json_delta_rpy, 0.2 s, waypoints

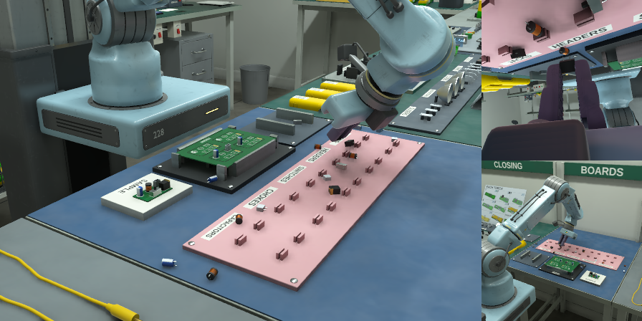R 554 -19 47, -57 20 -80, -32 -95 0, 12. Base. Camera 839 -766 319, -50 78 -38, 84 54 0

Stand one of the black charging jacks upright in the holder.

{"arm": {"position": {"x": 5.9, "y": -9.3, "z": -2.4}, "rotation": {"roll": 3.2, "pitch": 9.8, "yaw": 8.3}, "grip": 0.01}}
